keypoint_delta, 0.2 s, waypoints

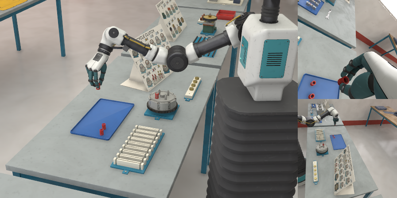R -221 802 1662, -5 100 0, -56 -3 -82, 11, tips 15 33 124, 25 59 126, 7 59 125, -10 43 56, -22 42 50. Base. Camera 1054, 0 47 88, 100 -1 0

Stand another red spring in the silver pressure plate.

R550491547477500490493499506t502513496i498492498m500495498r500500500l501499501 B500500500
